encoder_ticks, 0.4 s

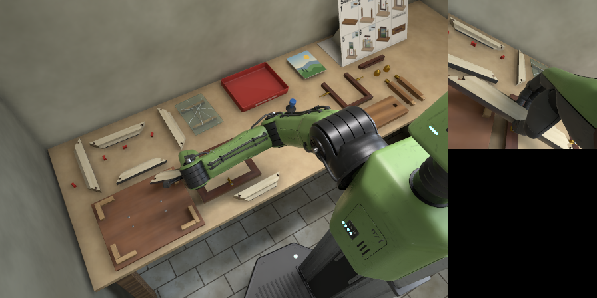R joints -11 40 106 -105 106, 326 -474 923, 0 -7 -100, -19 -98 7, 23, tips 15 28 124, 23 66 125, 7 66 126, -10 43 56. Torso joints 839. Base. Camera 439 81 1922, -22 -50 -84, -92 40 1
1922,2505,3259,858,3255,23,15,28,124,23,66,125,7,66,126,-10,43,56,839,0,0,2048

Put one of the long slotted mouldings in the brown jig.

1909,2498,3282,838,3269,8,16,45,119,22,58,123,6,56,122,-10,43,56,839,0,0,2048
